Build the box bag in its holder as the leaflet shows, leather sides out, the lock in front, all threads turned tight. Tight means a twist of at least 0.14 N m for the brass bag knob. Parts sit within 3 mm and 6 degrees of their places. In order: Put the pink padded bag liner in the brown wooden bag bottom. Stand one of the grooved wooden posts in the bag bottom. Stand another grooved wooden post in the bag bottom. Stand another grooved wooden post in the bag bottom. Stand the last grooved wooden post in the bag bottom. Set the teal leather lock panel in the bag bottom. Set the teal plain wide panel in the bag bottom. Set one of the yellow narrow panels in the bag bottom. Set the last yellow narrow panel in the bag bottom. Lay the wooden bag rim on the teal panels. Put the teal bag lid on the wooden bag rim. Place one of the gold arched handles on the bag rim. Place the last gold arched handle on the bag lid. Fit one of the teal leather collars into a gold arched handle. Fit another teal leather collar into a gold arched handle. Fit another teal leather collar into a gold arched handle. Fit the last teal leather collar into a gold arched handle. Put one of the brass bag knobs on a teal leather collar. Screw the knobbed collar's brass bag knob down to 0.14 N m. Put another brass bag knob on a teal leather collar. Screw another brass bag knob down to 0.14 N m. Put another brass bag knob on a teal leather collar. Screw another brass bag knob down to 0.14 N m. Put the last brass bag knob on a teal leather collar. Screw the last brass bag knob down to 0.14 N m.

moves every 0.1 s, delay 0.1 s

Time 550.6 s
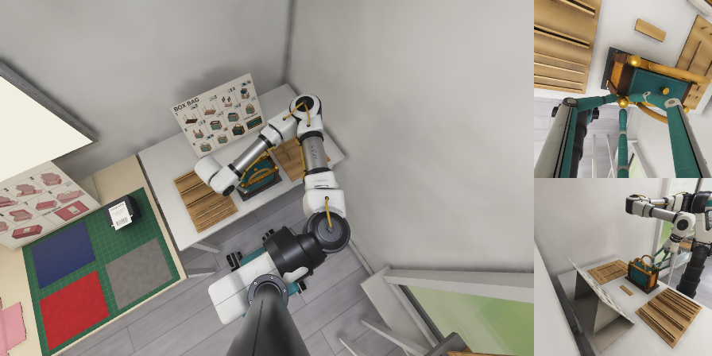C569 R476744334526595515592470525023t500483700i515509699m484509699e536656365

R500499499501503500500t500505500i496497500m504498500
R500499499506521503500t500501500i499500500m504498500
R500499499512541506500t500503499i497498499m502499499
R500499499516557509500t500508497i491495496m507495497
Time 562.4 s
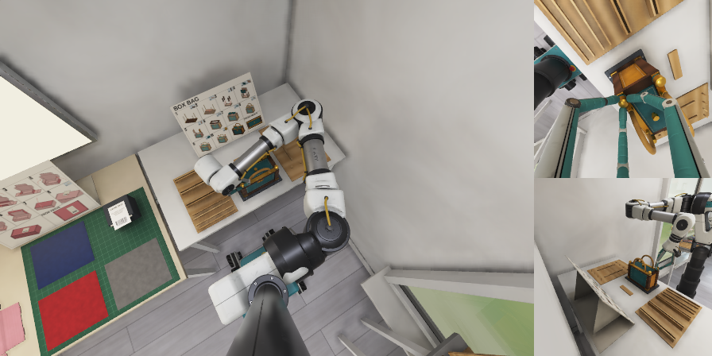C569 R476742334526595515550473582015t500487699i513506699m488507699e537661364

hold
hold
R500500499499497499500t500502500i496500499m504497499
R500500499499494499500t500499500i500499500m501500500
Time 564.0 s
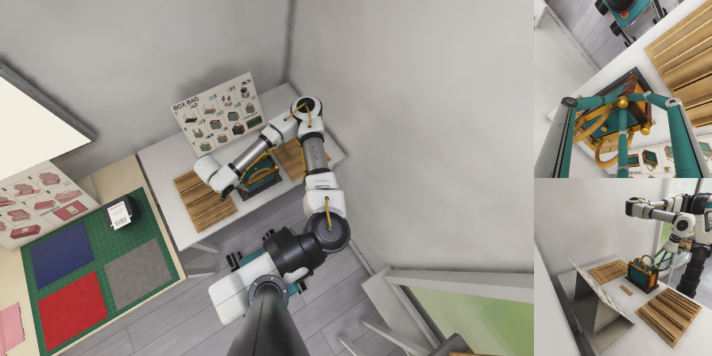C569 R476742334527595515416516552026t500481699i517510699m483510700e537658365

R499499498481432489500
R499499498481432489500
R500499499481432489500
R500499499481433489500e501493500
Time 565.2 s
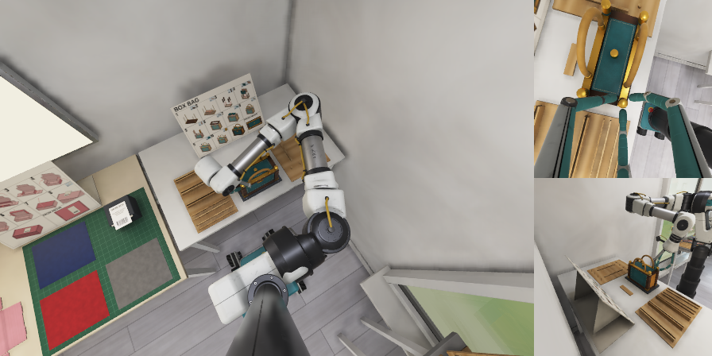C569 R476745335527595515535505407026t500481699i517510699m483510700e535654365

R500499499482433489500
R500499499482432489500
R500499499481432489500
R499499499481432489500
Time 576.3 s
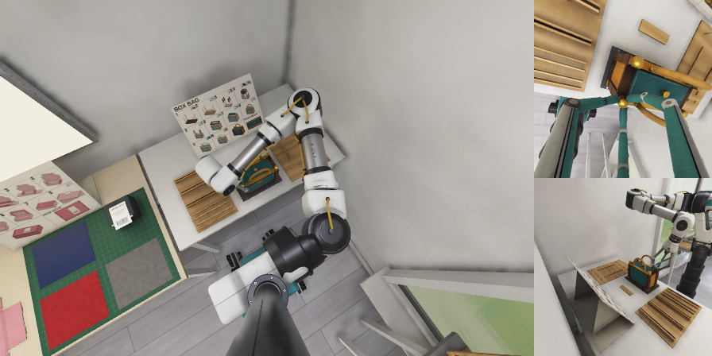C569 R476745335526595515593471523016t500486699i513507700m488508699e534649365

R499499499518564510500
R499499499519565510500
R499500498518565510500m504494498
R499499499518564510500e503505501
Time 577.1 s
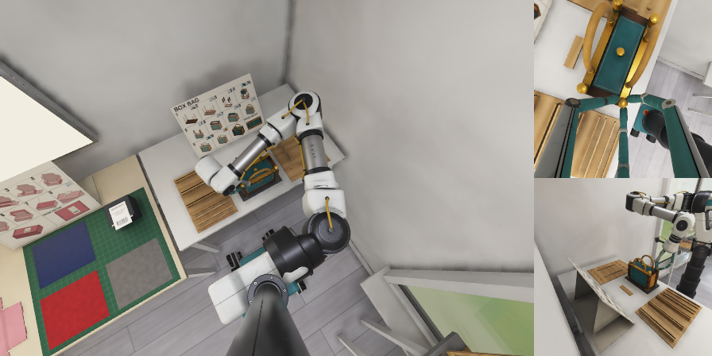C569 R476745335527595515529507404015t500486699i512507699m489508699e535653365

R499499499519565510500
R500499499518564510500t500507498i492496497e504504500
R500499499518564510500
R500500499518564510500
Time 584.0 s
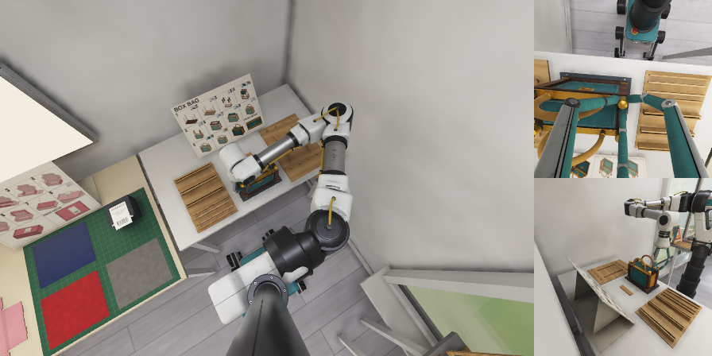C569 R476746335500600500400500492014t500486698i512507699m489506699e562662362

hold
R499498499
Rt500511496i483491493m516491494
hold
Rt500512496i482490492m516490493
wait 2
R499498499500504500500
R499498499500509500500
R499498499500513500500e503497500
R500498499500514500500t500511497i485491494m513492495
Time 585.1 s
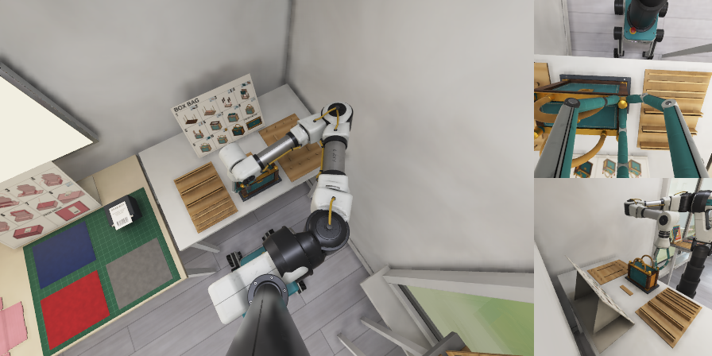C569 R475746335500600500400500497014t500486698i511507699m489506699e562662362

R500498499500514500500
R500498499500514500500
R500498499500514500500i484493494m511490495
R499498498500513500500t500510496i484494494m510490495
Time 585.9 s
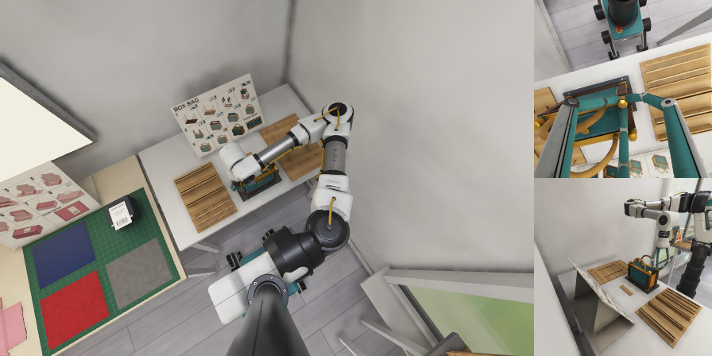C569 R475746335500600499404500528014t500486698i513504699m491508698e562661362

R500498498500506500500t500519493i473491489m518481490
R500498498500505499500t500519493i472490488m518479490
R499498498501505499500i472491488
R499498498501505500500m517479490
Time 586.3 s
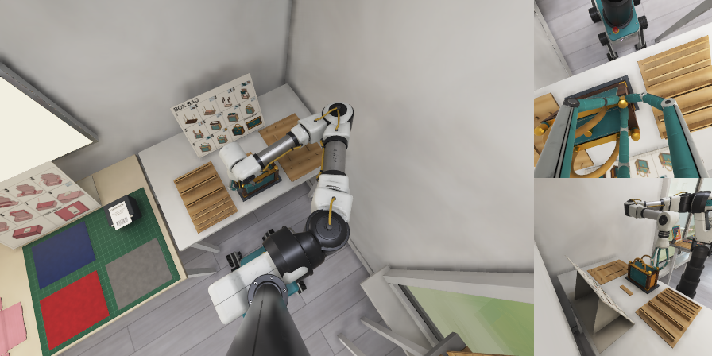C569 R476746335500600499406500535013t500486698i513504699m491508698e562662362

R499498498500505500500t500518493m516478489
R500498498500505500500
R500498498500505500500i472492489m515478490
R500498498500505500500
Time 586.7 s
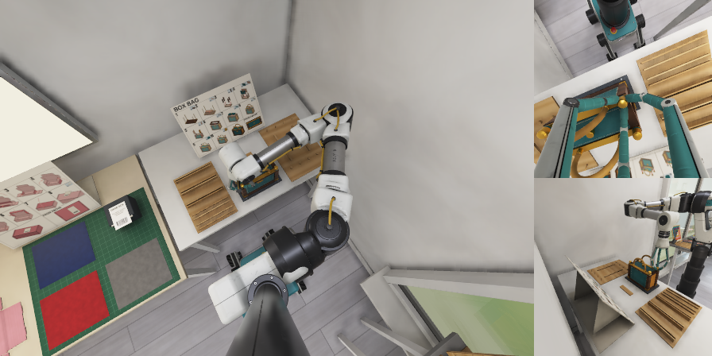C569 R475746335500600500408500540013t500486698i512504699m491508698e562662362

R500498498500505500500i472492488m515477489
R500498499500505500500
R500498499500508500500i472493488m515476489
R500499498500499500500
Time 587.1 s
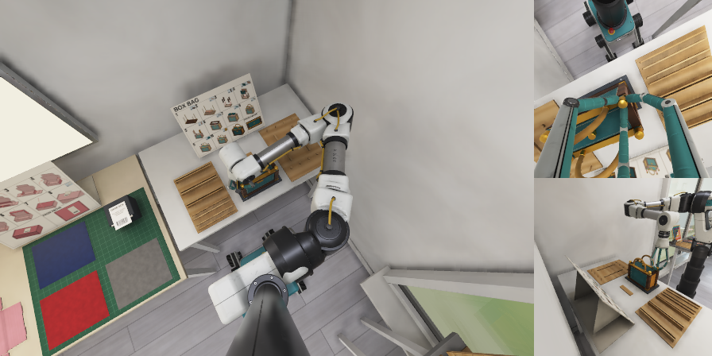C569 R476746335500600500410500545013t500486698i512505699m491507698e562662362

Rm514476489
hold
Ri474490489m515476489
hold
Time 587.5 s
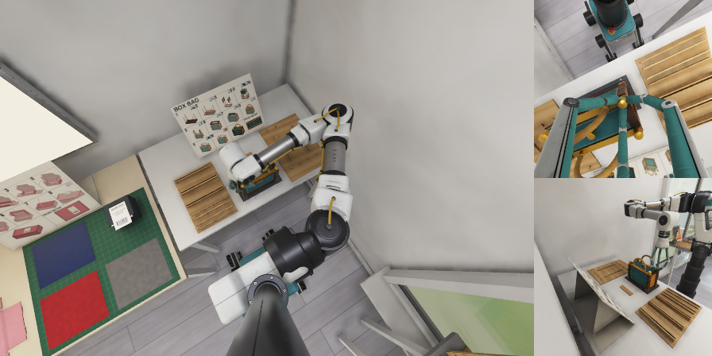C569 R476746335500600499410500543013t500486698i510507698m488501698e562663362

R499498500t501518494i474484487m517499495
Rt500513495i482483490m521506494
Rt500509497i487483492m516508497
R500500503501501500500t500505499i492485495m512510499
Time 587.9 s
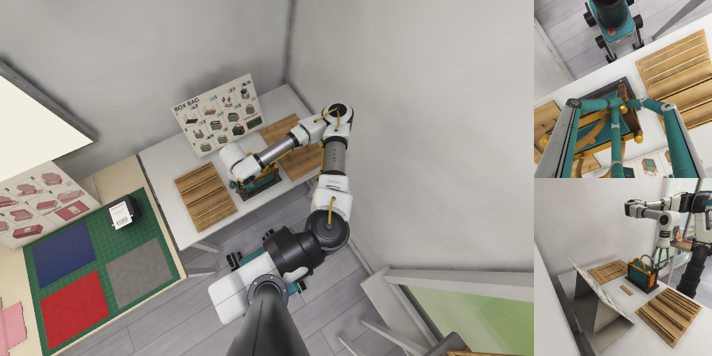C569 R476745335500600499410500543008t500493695i503510697m493487693e562662363

R500499502501504500500t500503500i494486496m510511500
R500499502500507500500i494487496m509512500
R500499502500509500500t500501500i495490497m507513501
R500499502500510500500t500499501i497492498m505514502
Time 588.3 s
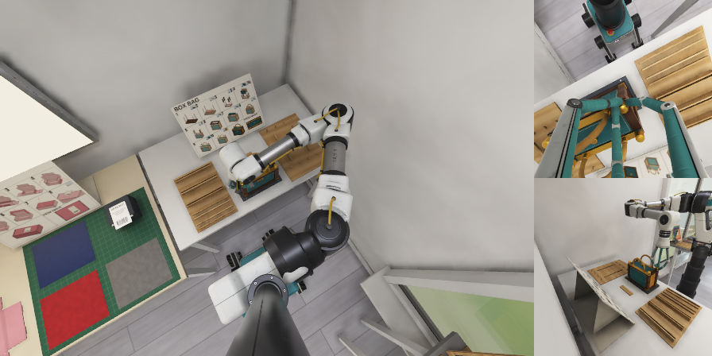C569 R476745335500600499412500547006t500494696i506505698m492489694e562663363

R499500502500510500500t500499501i494502499m506511502
R499500502500510500500t500498501i496503500m505511502
R498500501500510500500t500497502i497503501m504511503
R499500501501511500500t500496502i499503501m503511502
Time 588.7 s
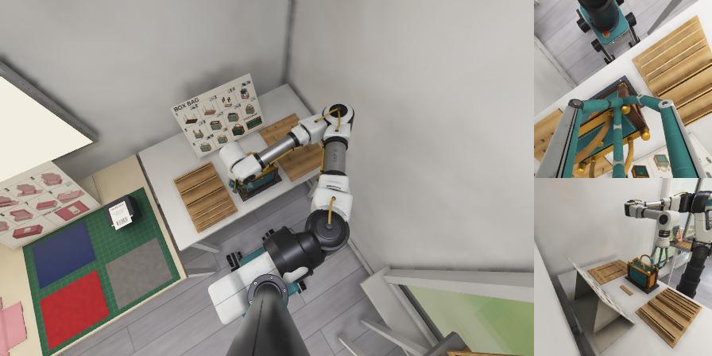C569 R476745335500600499418500557003t500495696i507502698m491493696e563663363

R499500500501511500500t500495502i499503500m502511502
R499500500500510500500i499502500m502511502
R498500500500510500500t500495502i503504501m497508502
R498500500500510500500t500497501i504504501m497509502
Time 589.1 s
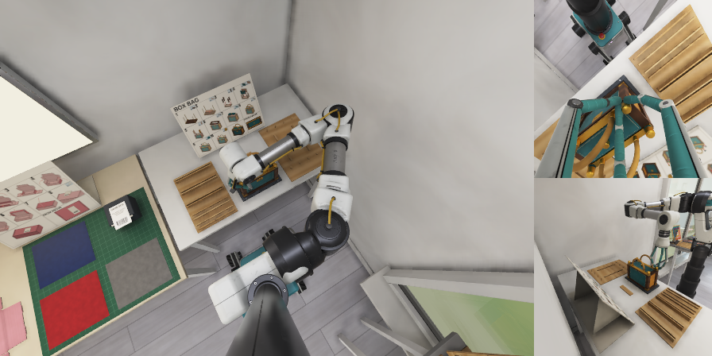C569 R476745335500600499425500566007t500490699i508503699m490497698e562663362

R498500500500509499500i503505501m496511502
Ri502504501m497511502
Ri500501501m498512503
Ri499499500m498513503
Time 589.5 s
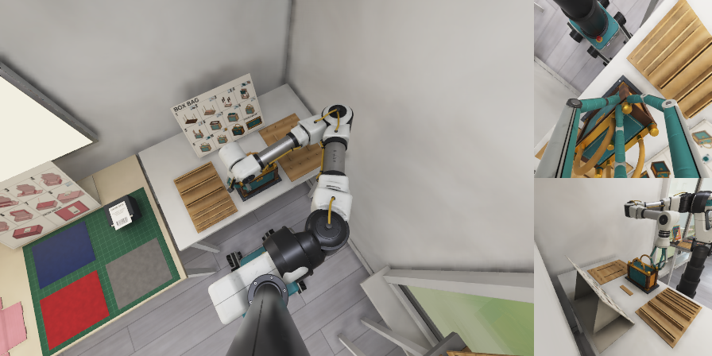C569 R476745335501600499431501572013t500488699i512508700m488499698e562664362

R499499499m498514503
Rm498515503
Rm499517503
Rm499517503
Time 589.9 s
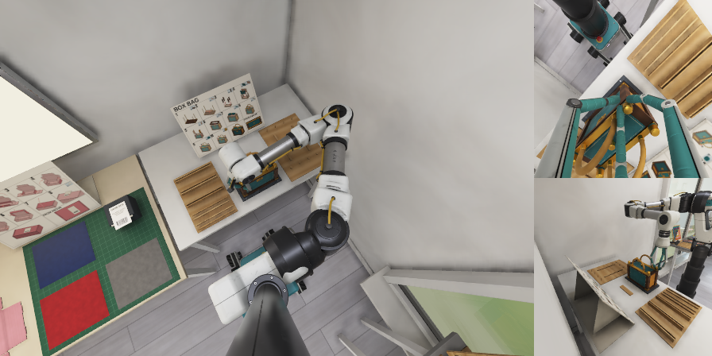C569 R476745335501600499431501573012t500488699i511507700m488502699e562664362

Rm499517503
Rt500499500i501500500m498518503
R497496500t500494500i505502500m493521502
R497490500m492522502
R497484501i503502500m492521502
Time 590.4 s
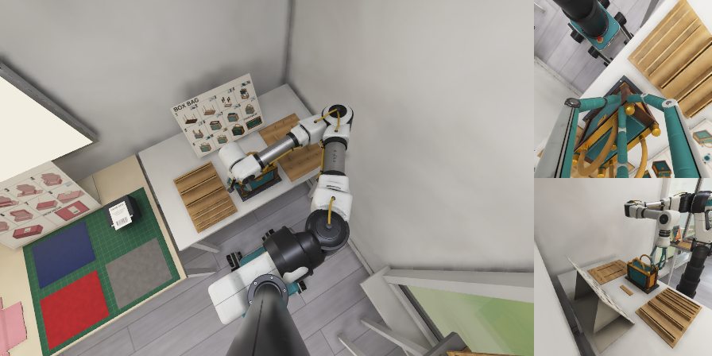C569 R476744334501600499431501573019t500483699i514508700m487508699e561664362

R498482501
R499485500
Rm500507500
R499495498m504503500
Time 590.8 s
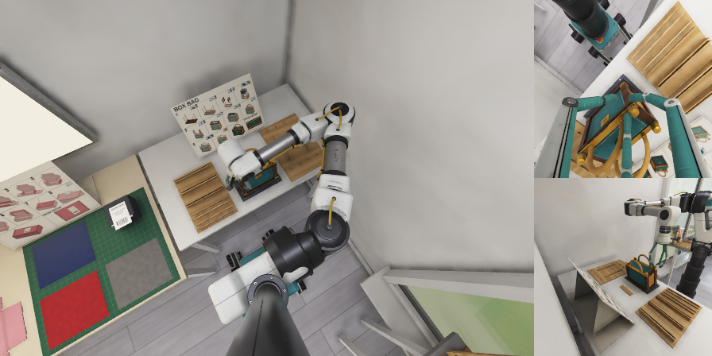C569 R476739335500600499431501573033t500482699i516509700m479524701e562661362

Rm503489500
Rm502484499
Rm501487499
Rm501494499
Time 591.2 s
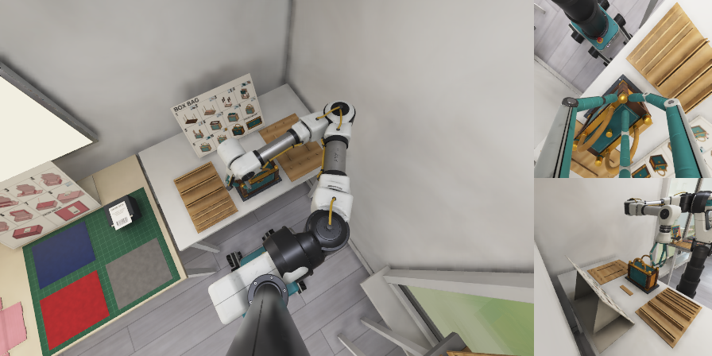C569 R476739335500600499431501573026t500482699i516509700m483513700e562661362

hold
hold
R500500498
hold
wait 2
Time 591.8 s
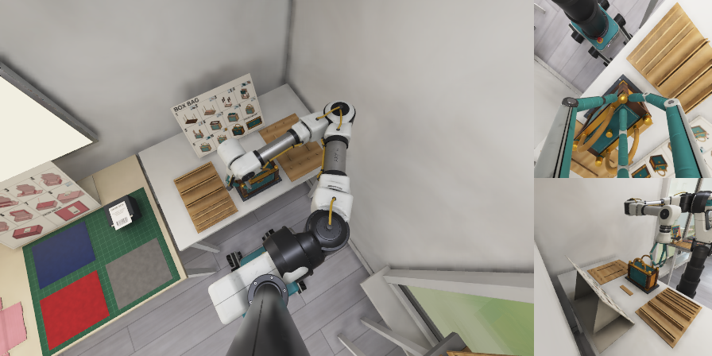C569 R476739334500600499431501572024t500482699i516509700m484510700e562661362

R500499499500497500500t500498500i502501500m499500500
R500499499500493500500
R500499499500491500500
R500499498500487500500
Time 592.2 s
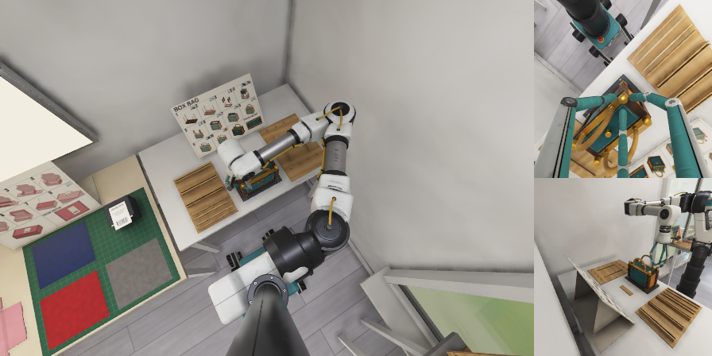C569 R476739335500600499428501569027t500480699i518510700m483510700e563661362

R500499498500472500500
R499499498500454500500
R499499499500440500500e502494500
R499499499500438501500
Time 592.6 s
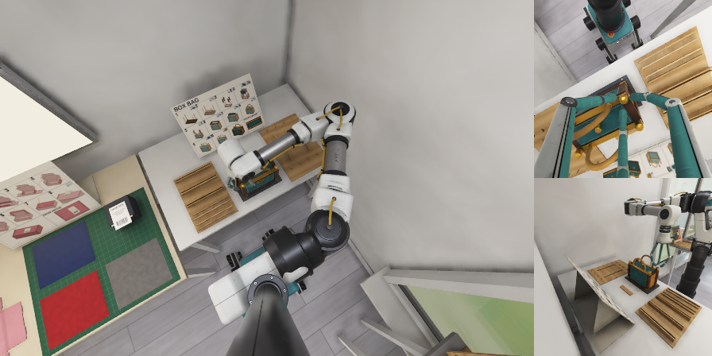C569 R476739334501600499408501540028t500480699i518510700m483510700e562660362

R499502501500454501500
R498506501501475501500
R498512502
R498516501
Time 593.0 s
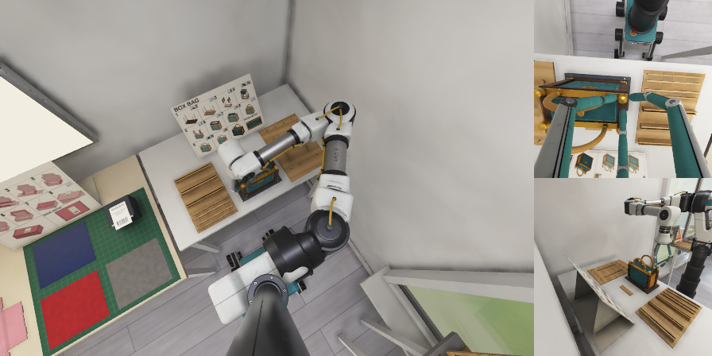C569 R476741335500600499400500492028t500480699i518510700m483510700e562660362

R499516499
R500513498500500500500
R500507498
hold
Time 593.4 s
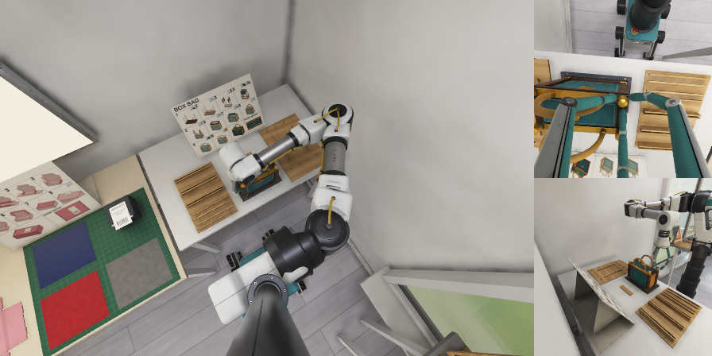C569 R476746335500600500400500491028t500480699i518510700m483510700e562663362

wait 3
R500498498
hold
R501498498
hold
hold
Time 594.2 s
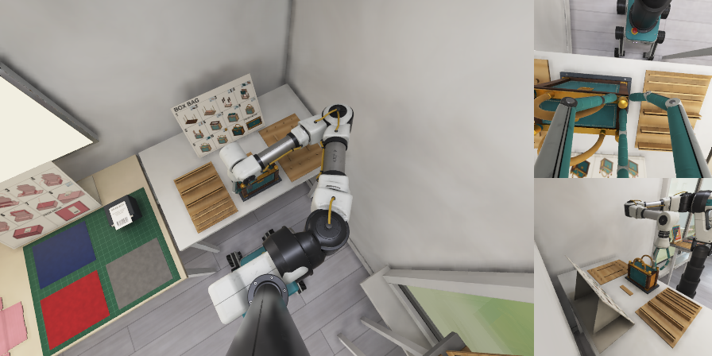C569 R476746335500600500400500491028t500480699i518510700m483510700e562664362

hold
Rt500503500i497498500m503498500
Rt500505500i495497500m505497500
Rt500505500i495497500m505497500
Rt500501500i499499500m501499500
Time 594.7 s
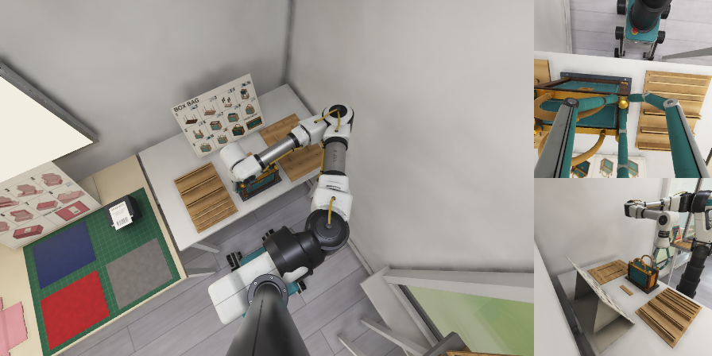C569 R476746335500600500400500491019t500484699i514508700m486508700e563664362

Rt500506498i492495497m508496497
Rt500511496i486492494m514492494
Rt500509497i488493495m511494495
Rt500509497i487493495m512493495
Rt500510497i486492495m514492495
Ri485492495
Ri485492494
hold
Ri486493495
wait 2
R499498498500503500500
R499498498500506500500
R499498498500509500500
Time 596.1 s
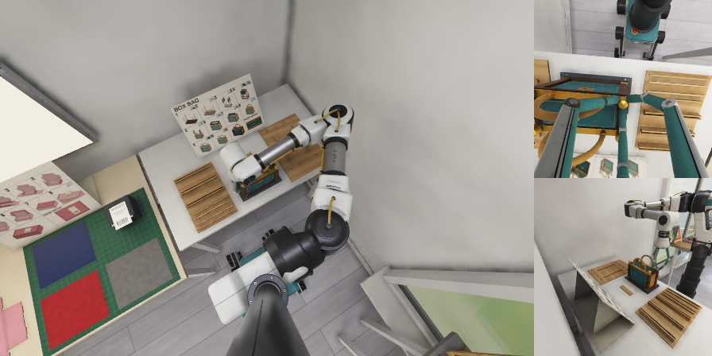C569 R476746335500600500400500492014t500486699i512506699m489506699e563664362

R499499499500510500500
R499499499500510500500
R499498499500510500500i485494494m514491494
R499498499500510500500
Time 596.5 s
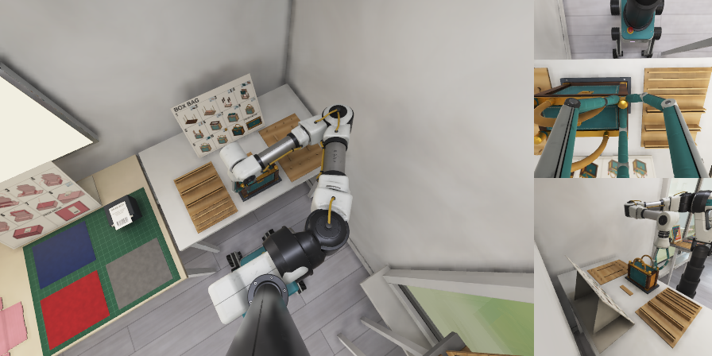C569 R476746335500600499400500503014t500486699i513505699m489507699e563664362

R499498498501510500500t500511496i483495494
R500499498501510500500
R499498498501510500500t500512496i480495493m515488493e503498500
R499498499500510500500t500512496m515487493
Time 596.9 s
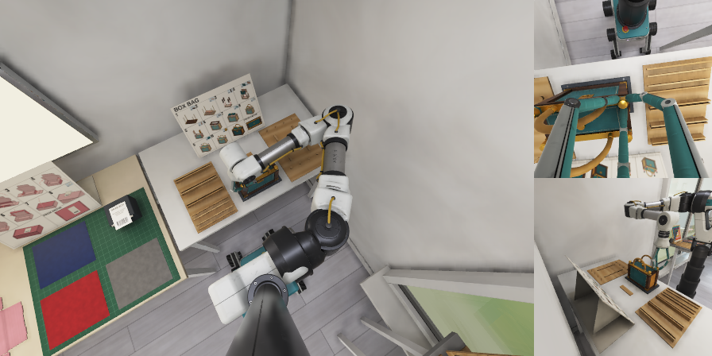C569 R476746335500600500401500514014t500486698i513505699m490507699e563665362

R499498499500510500500i479496492
R499499499500511500500m515486493
R499499499500510500500i479497493
R500498499500508500500m514485493
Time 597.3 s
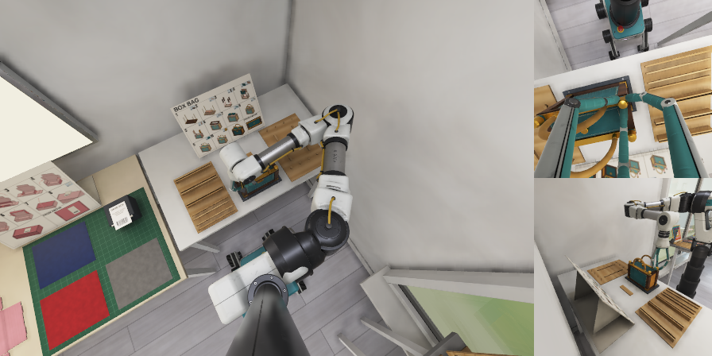C569 R476746335500600500403500525014t500486698i513504699m490508699e563664362

R500498499500506500500t500513496i478498493
R500498499500505500500
R500499498500504500500m513484493
R500499498500504500500t500512496i484492493m511484493
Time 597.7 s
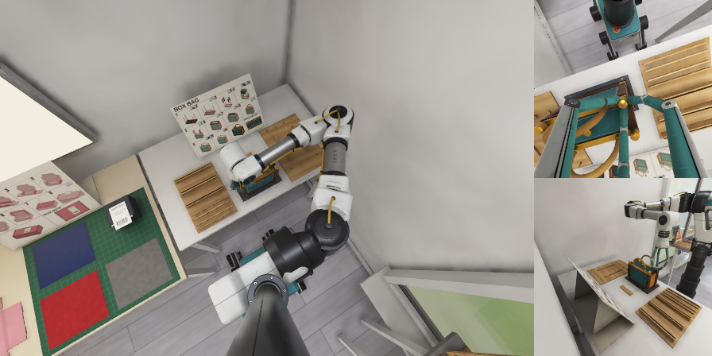C569 R476746335499600500406500533013t500486699i510509699m491508699e563664362

hold
R500499498500504500500i485492494m510484494
R500499498500504500500
R500498498500504500500i485492494
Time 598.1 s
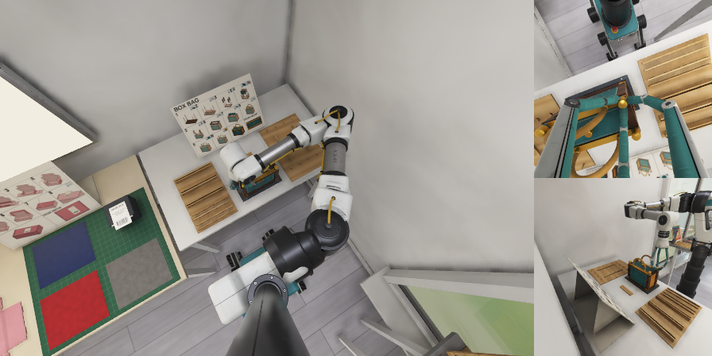C569 R476746335499600500407499536013t500486699i510508699m491507699e563665361

R500498498500504500500m510483493
hold
R500499498500504499500
hold
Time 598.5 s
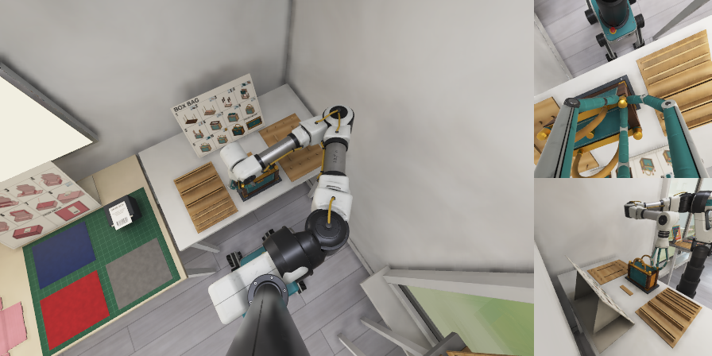C569 R476746335499600500408500540013t500486699i510507699m491507699e563665361

R499499498500504500500
R500498498501504500500i484492493m509482493
R500498498501504500500
R500498498500504500500t500514495m510481493
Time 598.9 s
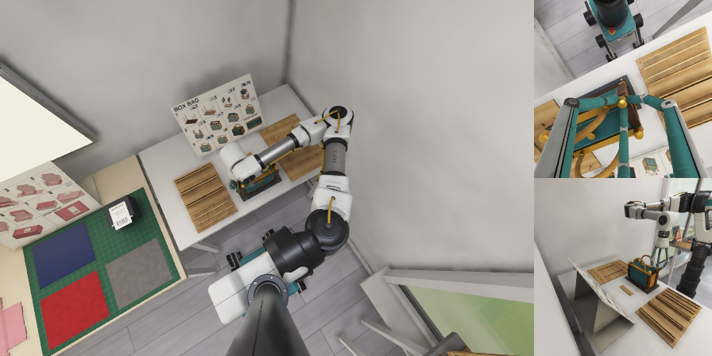C569 R476746335500600500410500543013t500485699i511507699m491507699e563665361

R499499499500504500500t500515495i483492493
R500499499500504500500m510480493
R500499498500500500500i482492493
hold
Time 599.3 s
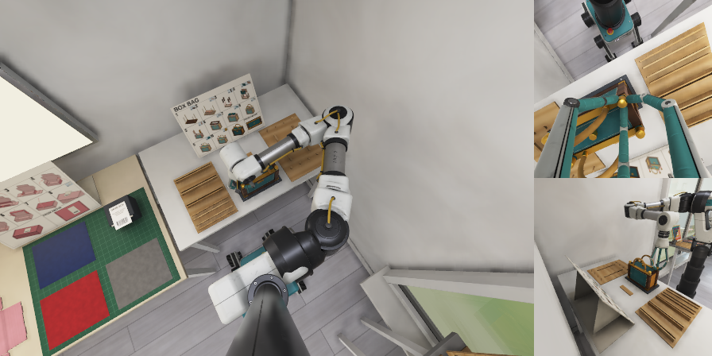C569 R476746335500600500412500547013t500485699i511506699m492507698e563665361

hold
hold
hold
R501497498500503500500
R501496497500506500500
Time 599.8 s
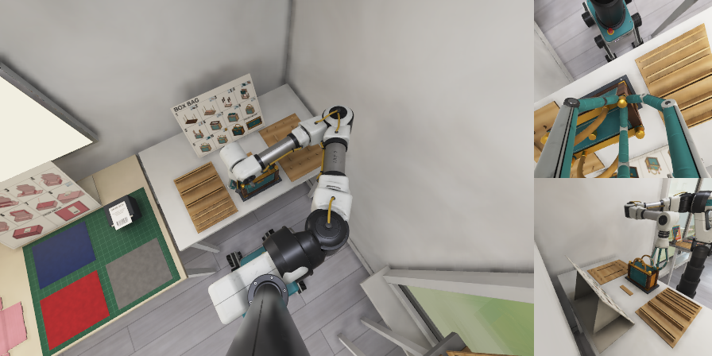C569 R476746335500600500411500546013t500485699i511506699m492507699e563665361

R501496497500506500500
Ri483492493m508480493
hold
hold
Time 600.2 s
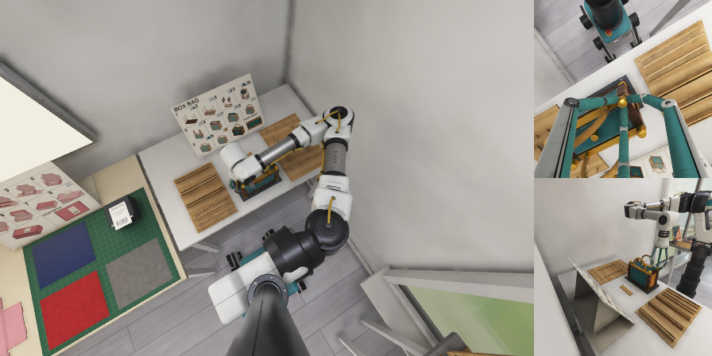C569 R476746335500600499413500550013t500485699i512506699m492507699e563665361

R500499498500500500500
hold
hold
hold
R500499498500500500500
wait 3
Rt501514496i484493494m509485494
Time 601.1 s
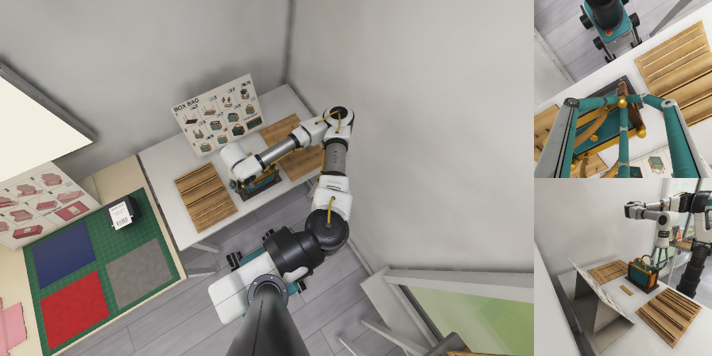C569 R476746335499600499413500549013t500485699i512506699m492507699e564665361

Rt500507498i492496497m504492497
Rt500499500i500499500m500499500
Ri501500500m499500500
Rt500498500i501501500m498499500
Rt500498500i502501500m498499500
R500499499t500497500i503501500m497499500
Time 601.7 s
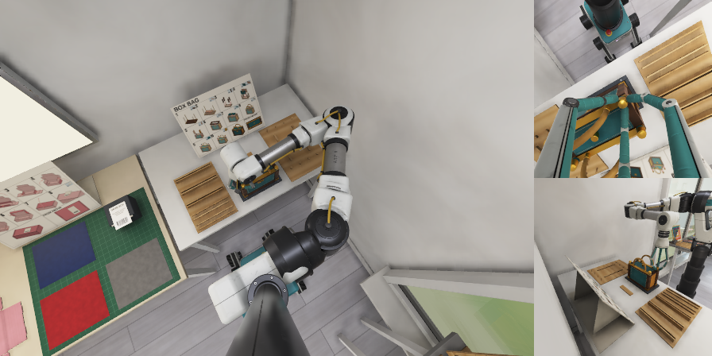C569 R476746335499600499413500550018t500483699i513507699m490510699e564665361

Rt500498500m497500499
Rt500500499m498500499
Rt500501500i502501500m498501500
Rt500500501i502502500m497501501
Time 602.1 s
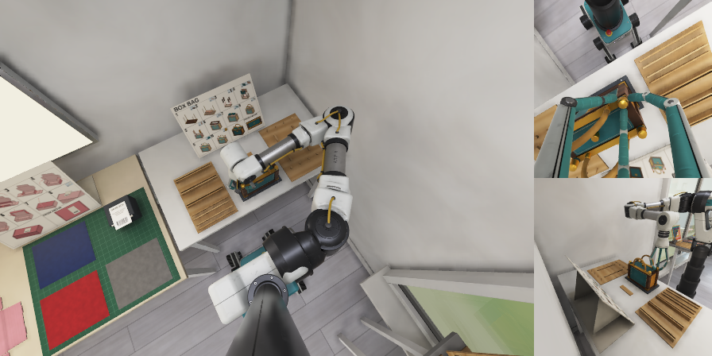C569 R476746335500600499413500550023t500481698i516508699m486510699e564665361

Rt500499501
Rm498500500
Rt500499500m498500500
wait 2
R500485498501502500500t500497500i503502500m497501500
R500469498t500491500i507505500m492504500
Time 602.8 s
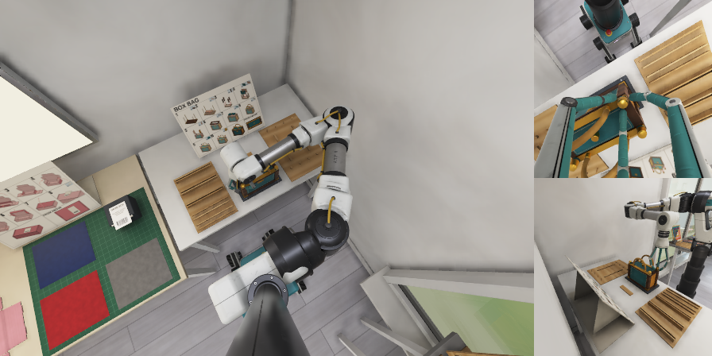C569 R476746335500600499413500550028t500480699i518510699m482510699e563665361

R499451497t500490500i509505500m491505500
R498441494t500493500i506504500
R494436489
R491435482e485461504
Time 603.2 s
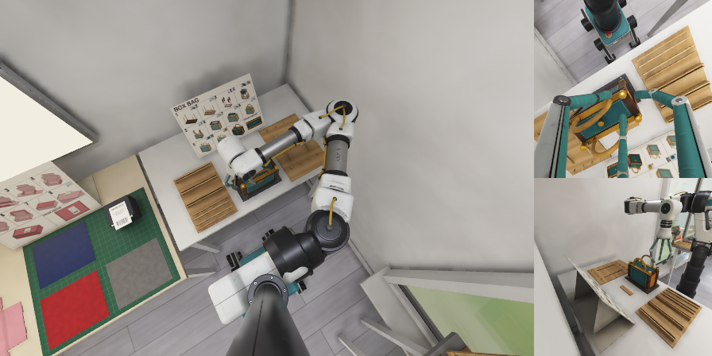C569 R476730334499600500414499551049t500469700i527515700m473515699e563659362

R487440475e478461504
R485446471
R485455472
R487466476
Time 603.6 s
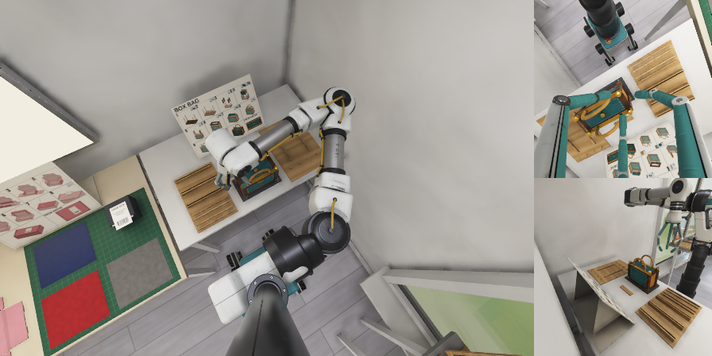C569 R472713327499600500414499551050t500469700i527516700m473516699e556648364

R492478485
hold
R499496496
hold
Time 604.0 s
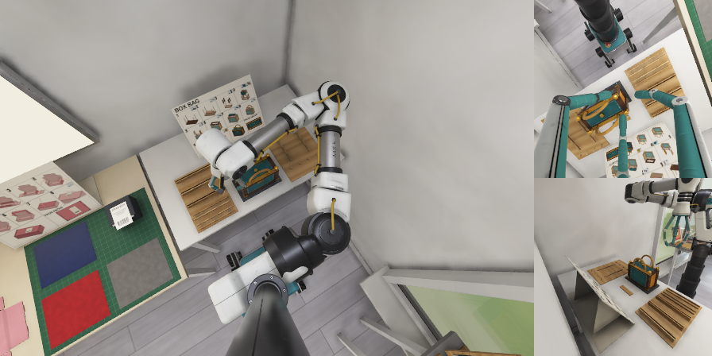C569 R469706323499600500414499551050t500469700i527516700m473516699e550642364

R499499498
hold
hold
hold
